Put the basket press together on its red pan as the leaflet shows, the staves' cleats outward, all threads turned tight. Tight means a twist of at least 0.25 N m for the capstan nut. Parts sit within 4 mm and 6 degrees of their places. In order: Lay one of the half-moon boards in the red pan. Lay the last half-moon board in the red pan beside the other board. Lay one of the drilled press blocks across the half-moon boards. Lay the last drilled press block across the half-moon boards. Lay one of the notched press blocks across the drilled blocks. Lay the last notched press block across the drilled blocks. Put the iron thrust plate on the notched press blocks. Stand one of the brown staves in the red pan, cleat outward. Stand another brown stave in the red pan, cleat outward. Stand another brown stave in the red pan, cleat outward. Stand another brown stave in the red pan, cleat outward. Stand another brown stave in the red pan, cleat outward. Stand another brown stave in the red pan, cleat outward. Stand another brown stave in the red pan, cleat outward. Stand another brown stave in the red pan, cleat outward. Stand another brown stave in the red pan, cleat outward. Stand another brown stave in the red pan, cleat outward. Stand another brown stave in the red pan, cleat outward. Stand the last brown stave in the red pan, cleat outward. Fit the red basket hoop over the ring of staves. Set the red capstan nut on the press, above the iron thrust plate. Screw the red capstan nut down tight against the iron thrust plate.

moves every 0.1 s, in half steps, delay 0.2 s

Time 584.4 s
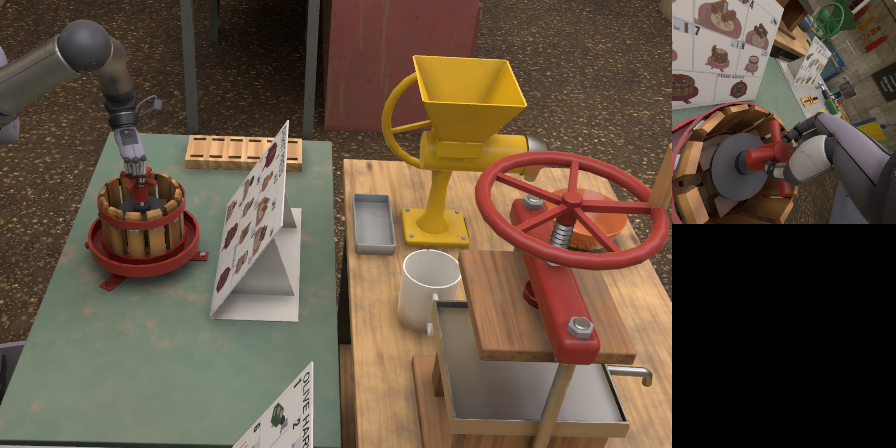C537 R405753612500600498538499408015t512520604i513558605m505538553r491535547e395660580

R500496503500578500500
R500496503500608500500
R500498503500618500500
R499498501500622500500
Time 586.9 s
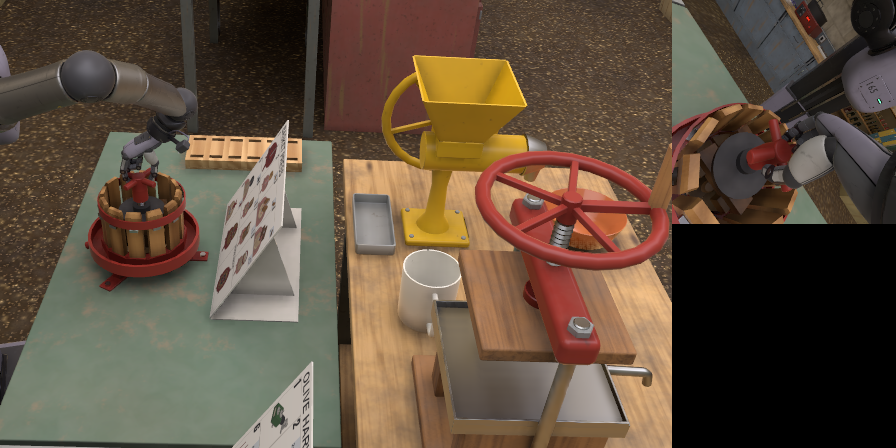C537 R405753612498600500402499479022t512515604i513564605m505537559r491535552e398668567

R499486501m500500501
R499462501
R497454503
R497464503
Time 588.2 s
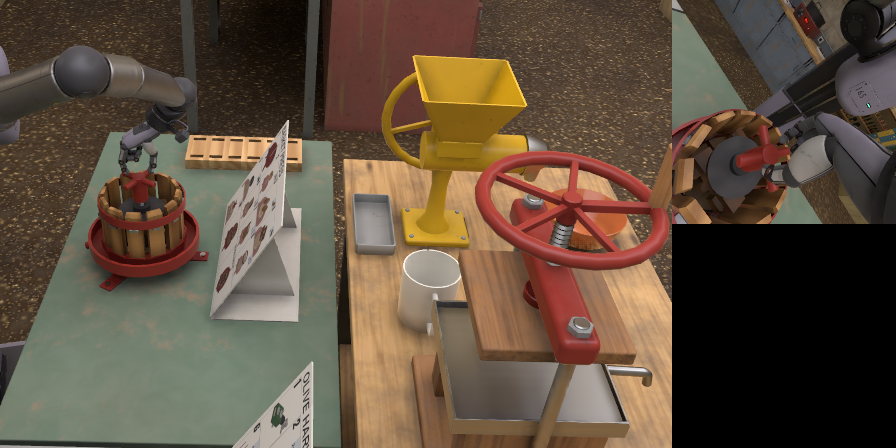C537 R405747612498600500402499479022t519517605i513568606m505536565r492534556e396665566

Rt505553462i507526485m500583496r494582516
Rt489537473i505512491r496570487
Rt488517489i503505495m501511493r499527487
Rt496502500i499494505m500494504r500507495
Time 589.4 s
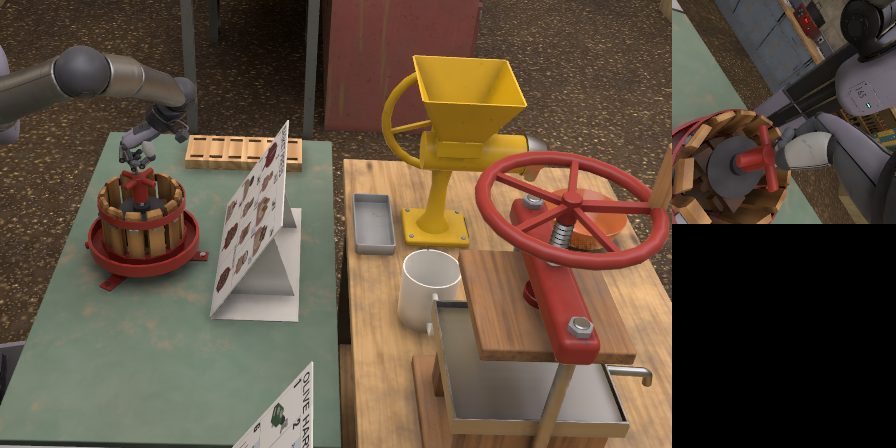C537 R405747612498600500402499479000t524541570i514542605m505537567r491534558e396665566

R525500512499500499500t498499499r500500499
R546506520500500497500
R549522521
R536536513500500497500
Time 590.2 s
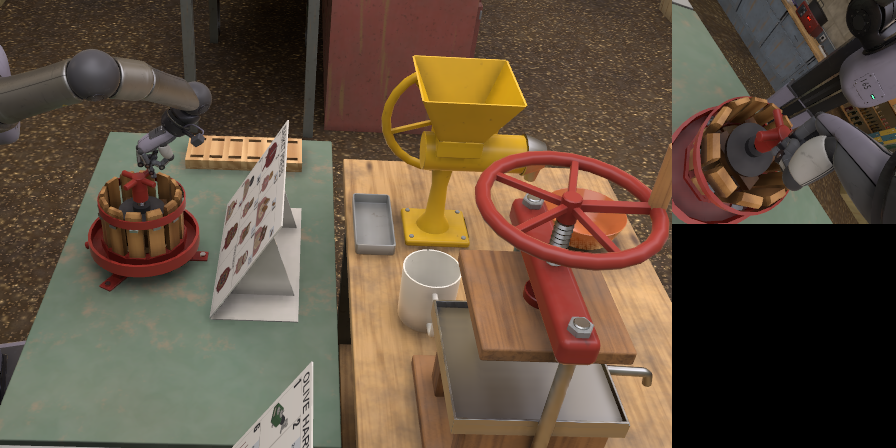C537 R414751614500600500402500479000t518537568i514541605m505537563r492534555e400670570

R442500437
R418500458
R404500496
R406500534i500501500
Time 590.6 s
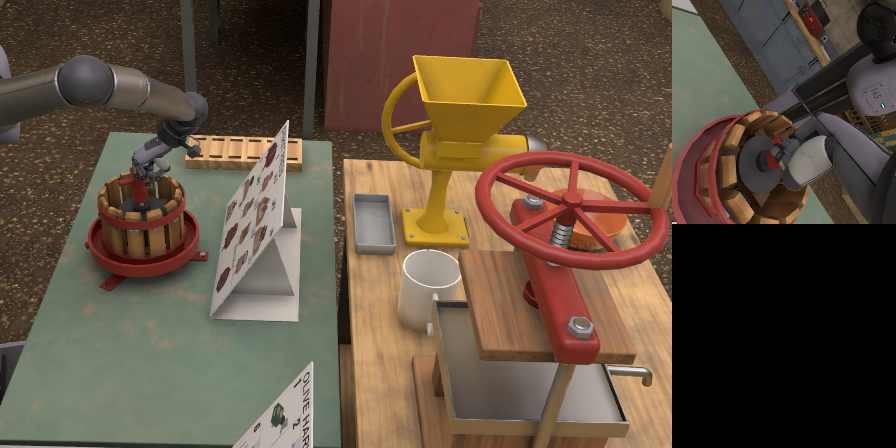C537 R409752604500600500402500479000t518537568i515540604m505537563r492534555e396668560

R430500569
R459500592
R500500598
R536500589
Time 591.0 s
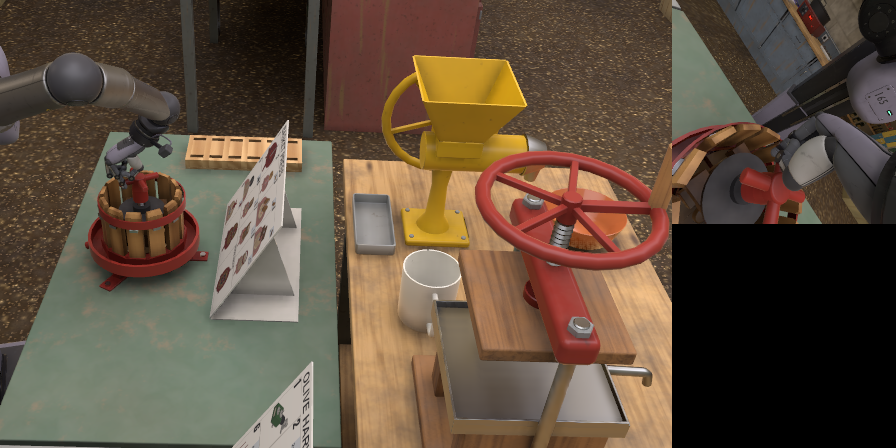C537 R396752609501600500402501478000t518537567i515538604m505537563r492534555e396666564

R569500564
R588500534i499503501
R594502493
R583502457i499503501
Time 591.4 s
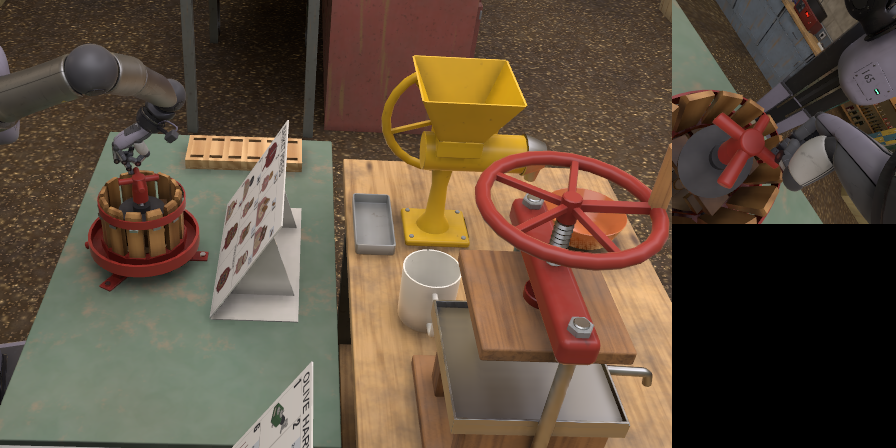C537 R402753622500600500402500479000t518537567i515539604m505537563r492534555e400669575

R556500425i500501500
R524500408i500499500
R483500407
R447500418i500498499
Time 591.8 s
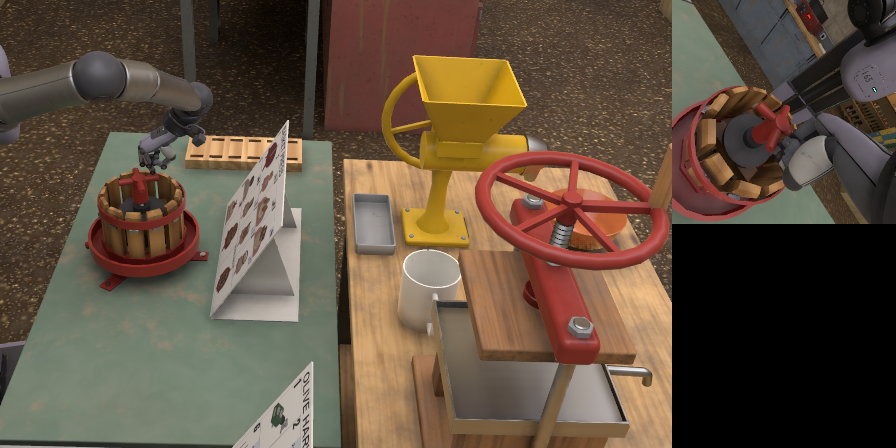C537 R414753615500600500402500479000t518537567i514543605m505537563r492534555e400672570

R417500448
R403500483
R405500524i499503501
R420500557i499504502
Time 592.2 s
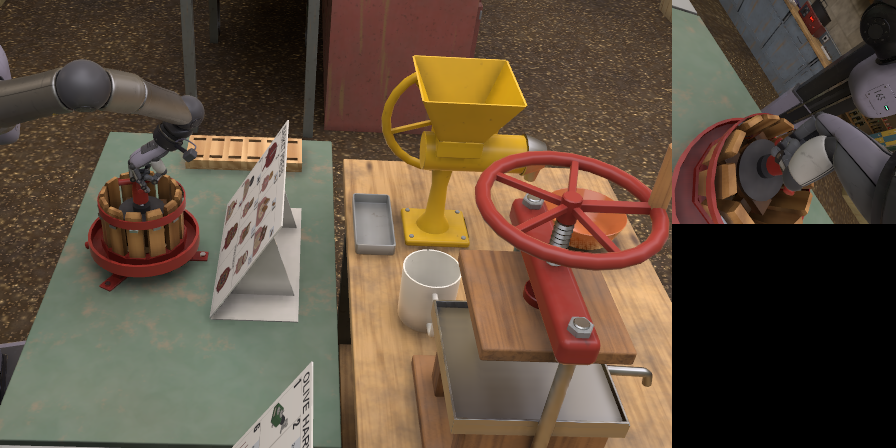C537 R407753603500600500402501479000t518537567i515538604m505537563r492534555e396668559

R452500584
R486500597
R526500593i500499500
R557502578
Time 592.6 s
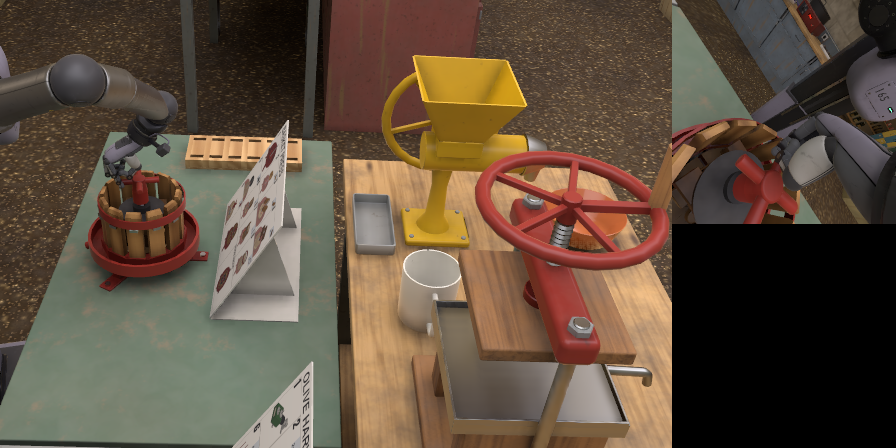C537 R395753611501600500402501478000t518537567i514542605m505537563r492534555e397667566

R583502543i500497499
R593502507
R586500467
R568500435i501496499
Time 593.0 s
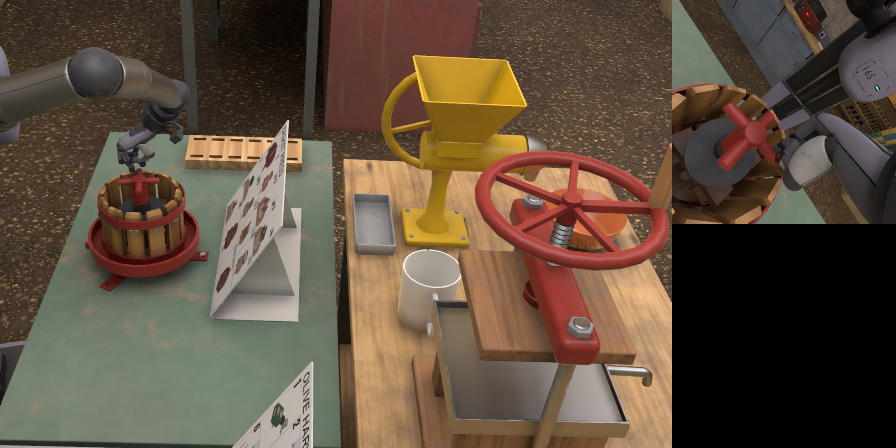C537 R404754623500600500402500479000t518537567i514542605m505537563r492534555e401671575

R534500412
R499500404
R457500415
R425500436
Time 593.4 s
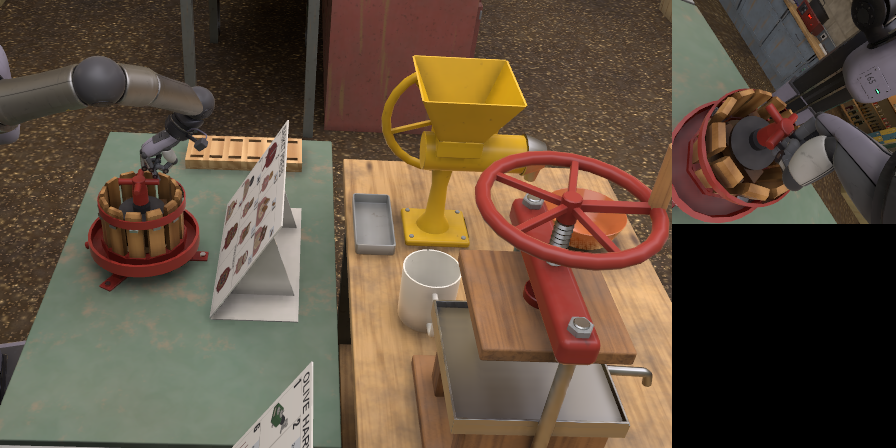C537 R415754612500600500402500479000t518537567i515539604m505537563r492534555e400672567

R406500472
R400500510i499501500
R414500549
R438500578
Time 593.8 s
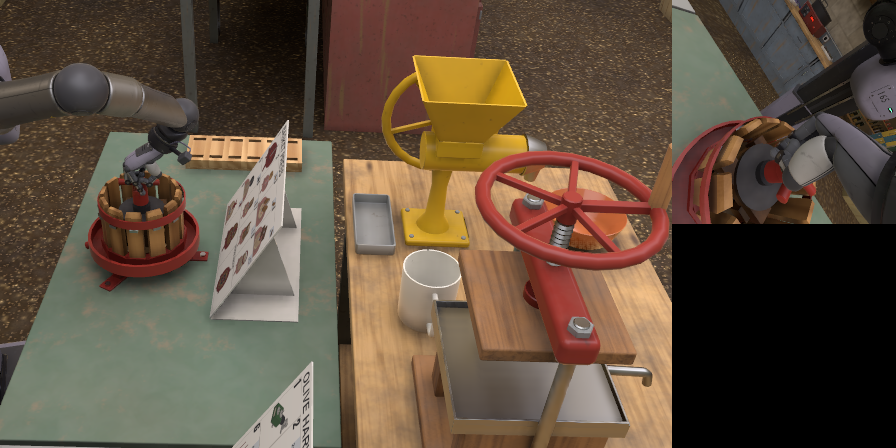C537 R404754603501600500402501479000t518537567i515537604m505537563r492534555e396669558

R477500594i499504501
R513500597
R549500580
R575500556i499501501
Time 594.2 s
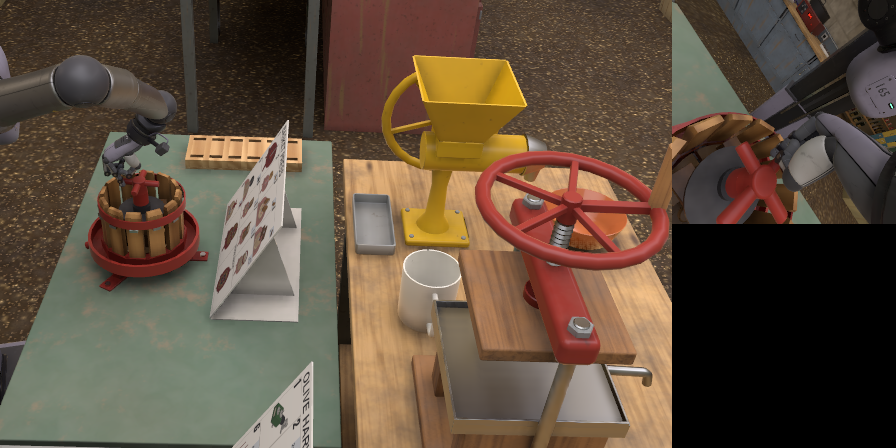C537 R395754614500600500402500478000t518537567i515538604m505537563r492534555e399669568

R584500515i499502501
R580500484i499502501
R557500462
R534500458i500498499
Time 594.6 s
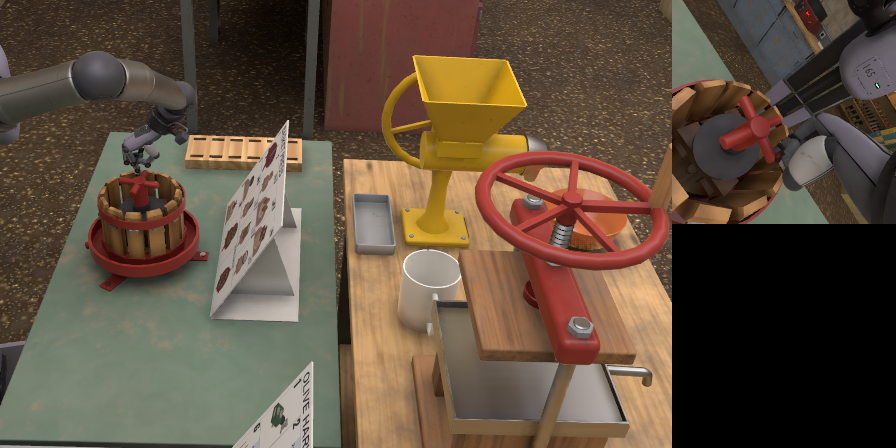C537 R407755622500600500402500479000t518537567i514542605m505537563r492534555e401673574

R514500471
R505500485
Ri500501500
Ri500501500
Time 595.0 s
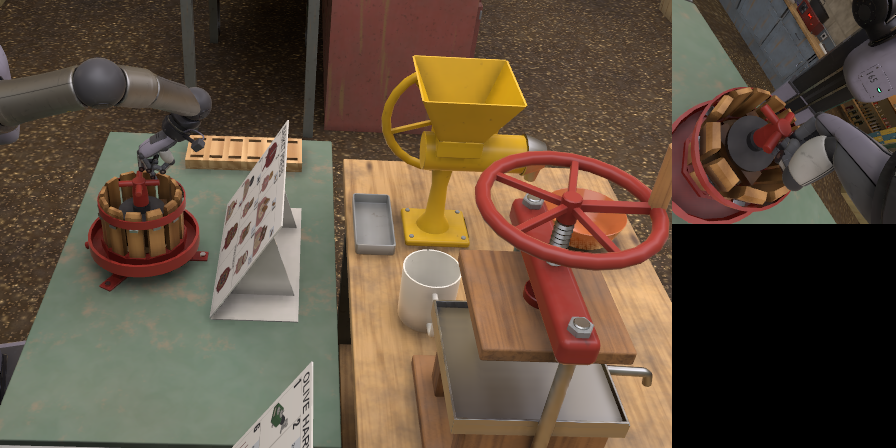C537 R413755616500600500402500479000t518537567i515539604m505537563r492534555e401674571

hold
hold
hold
hold
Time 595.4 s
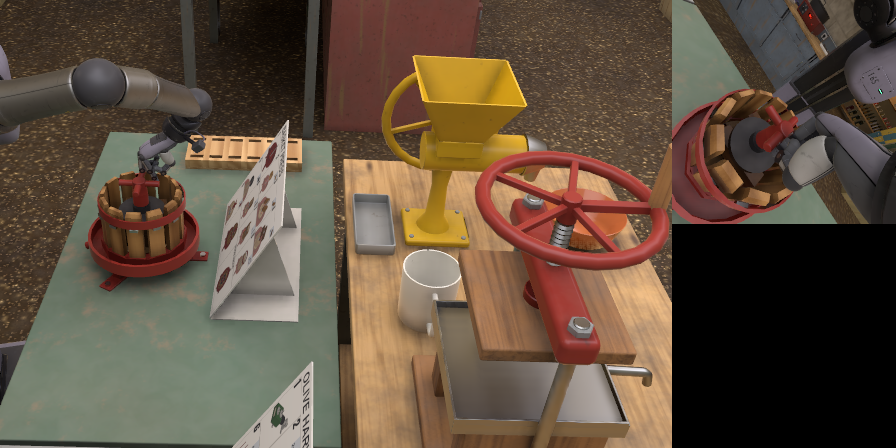C537 R413755616500600500402500479000t518537567i515538604m505537563r492534555e401674571

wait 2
R505500485i499502500
R510500466
R501500442
R482500427e480484442
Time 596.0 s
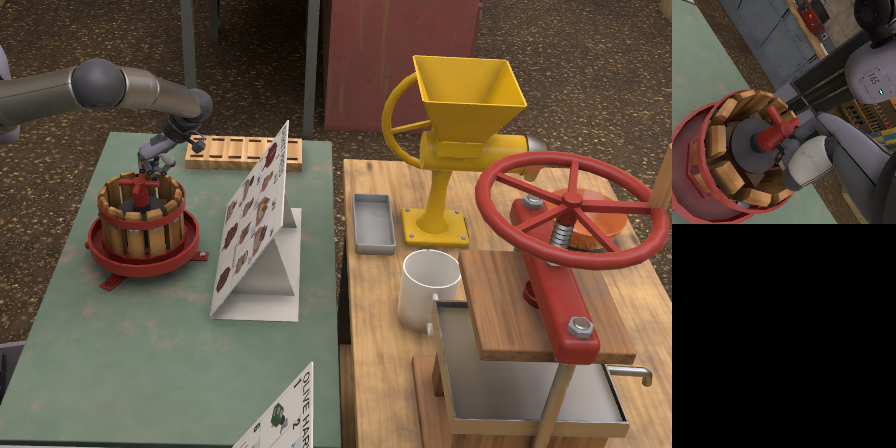C537 R414755614500600500402500479000t518537567i515538604m505537563r492534555e401674570

R448500431
R420500451
R403498489
R404498525i499503501
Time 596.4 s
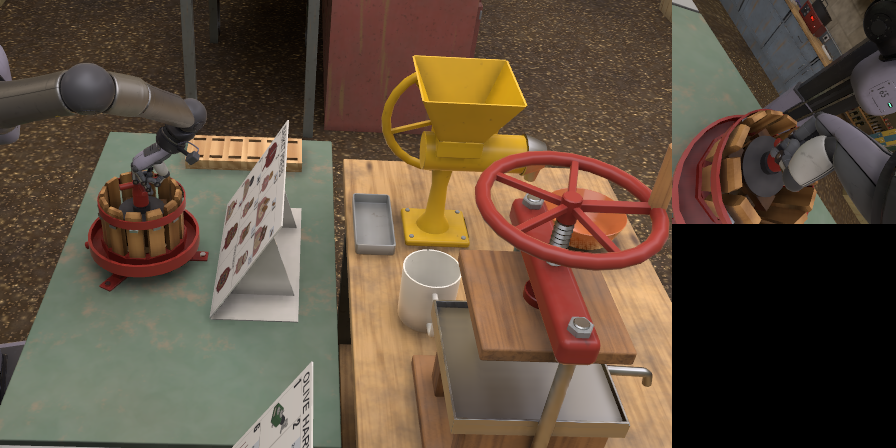C537 R408755603500600500402501479000t518537567i515538604m505537563r492534555e397671560

R425500563499500501500i499504501
R454500589i499505501
R496502593i499505501
R530500586i499506501
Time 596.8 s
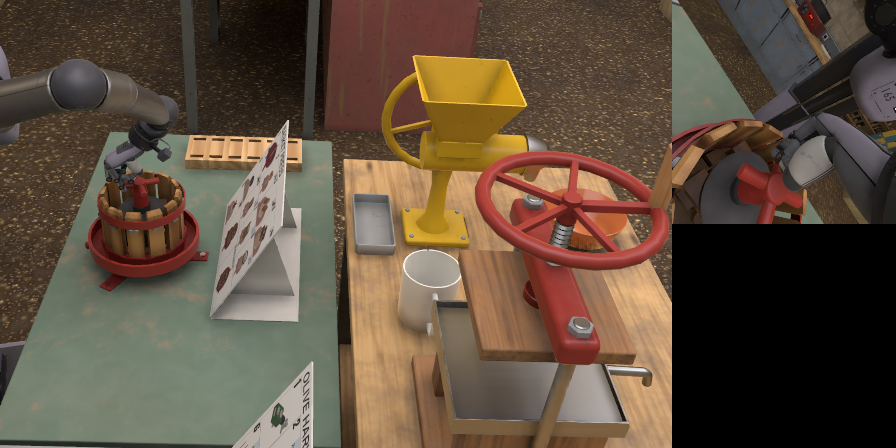C537 R395756610500600500402500478000t518537567i515538604m505537563r492534555e397668563

R550500560i499505501
R552500534i499505501
R545500513i499504500
R535500503i499503500
